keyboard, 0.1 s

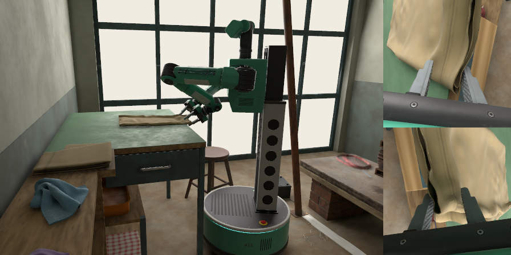R -56 405 1900, -63 55 -55, -56 -81 -17, 42. L -20 406 1765, -83 55 12, 56 81 16, 42. Base. Camera 1225, 0 25 97, 100 -1 0

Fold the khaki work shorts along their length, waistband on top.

R> r1 x1
